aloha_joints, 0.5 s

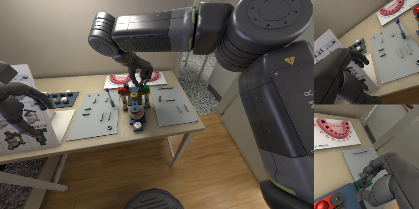R joints 132 4 -110 77 92 -100 117, 565 -31 980, 0 0 -100, 61 -79 0, 20, tips 14 29 124, 24 64 126, 6 65 125, -9 41 58, -22 40 53. L joints 146 66 -100 135 89 -92 76, 394 248 1013, 1 0 -100, -99 -17 -1, 74, tips 15 -2 124, 24 -91 126, 7 -92 125, -10 -40 66, -21 -39 59. Torso joints 170. Base. Camera 171 -16 1250, 67 -16 -72, -20 -98 4
[2.556, 1.159, -1.740, 2.352, 1.557, -1.604, 1.324, 0.78, 0.015, -0.002, 0.124, 0.024, -0.091, 0.126, 0.007, -0.092, 0.125, -0.010, -0.040, 0.066, -0.021, -0.039, 0.059, 2.308, 0.063, -1.923, 1.343, 1.610, -1.737, 2.048, 0.21, 0.014, 0.029, 0.124, 0.024, 0.064, 0.126, 0.006, 0.065, 0.125, -0.009, 0.041, 0.058, -0.022, 0.040, 0.053, 0.170, 0.000, 0.000, 0.000]

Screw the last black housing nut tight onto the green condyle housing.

[2.554, 1.161, -1.741, 2.351, 1.554, -1.603, 1.321, 0.78, 0.015, -0.002, 0.124, 0.024, -0.091, 0.126, 0.007, -0.092, 0.125, -0.010, -0.040, 0.066, -0.021, -0.039, 0.059, 2.230, 0.437, -1.765, 1.675, 1.443, -1.204, 1.088, 0.23, 0.014, 0.028, 0.124, 0.024, 0.065, 0.126, 0.007, 0.065, 0.125, -0.010, 0.041, 0.065, -0.021, 0.040, 0.059, 0.170, 0.000, 0.000, 0.000]
